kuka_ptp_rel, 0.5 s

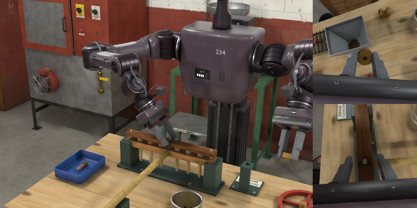R joints 84 42 -77 105 -64 16 -113, 473 -1 1000, -1 64 -77, 100 1 0, 48. L joints 142 71 -127 103 -69 0 98, 568 392 1096, 57 1 -82, -30 -93 -22, 27. Torso joints 693. Base. Camera 1561 558 1631, -81 -45 -38, -49 87 0

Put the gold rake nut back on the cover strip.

R: PTP_REL {A1 3.69, A2 10.98, A3 3.83, A4 4.65, A5 -2.48, A6 4.91, A7 3.48}
L: PTP_REL {A1 -2.33, A2 -7.53, A3 2.70, A4 3.12, A5 -3.48, A6 3.32, A7 10.28}
L: GRIP(0.0)
SET_torso({t1 1.5})
